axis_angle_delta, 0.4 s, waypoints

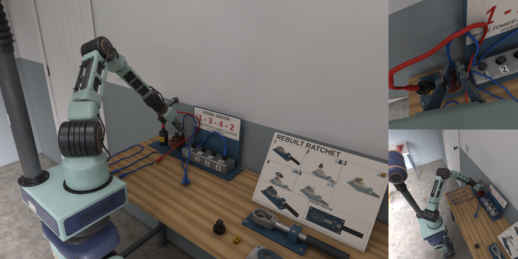R 687 208 140, 66 -5 -75, -8 -100 0, 14. Base. Camera -338 -742 737, 70 59 -40, 65 -76 1

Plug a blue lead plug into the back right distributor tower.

position: -0.2 0.1 -0.3; rotation: 0.47 0.68 0.56 0.3; gripper: 0.0
base: 0.0 0.0 0.0
